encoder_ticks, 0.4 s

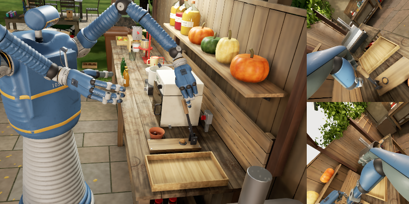R joints 143 29 39 141 8 62 43, 627 -14 520, 49 86 -15, 85 -51 -10, 154, tips 26 -17 196, 37 167 199, 7 168 200, -22 168 194. L joints 138 10 -13 86 61 -30 -117, 828 420 324, 25 23 -94, -70 72 -1, 23, tips 26 -40 198, 28 -109 200, 11 -69 119, -18 -65 106. Torso joints 388. Camera 1445 -928 1018, -48 76 -44, 82 57 7
3674,2376,2496,3654,2136,2750,2538,154,26,-17,196,37,167,199,7,168,200,-22,168,194,3623,2161,1899,3026,2742,1710,716,23,26,-40,198,28,-109,200,11,-69,119,-18,-65,106,388

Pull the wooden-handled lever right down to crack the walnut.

3673,2376,2496,3654,2135,2750,2538,154,26,-17,196,37,167,199,7,168,200,-22,168,194,3623,2163,1901,3027,2743,1713,713,13,26,-47,198,28,-101,200,11,-70,119,-18,-65,106,388
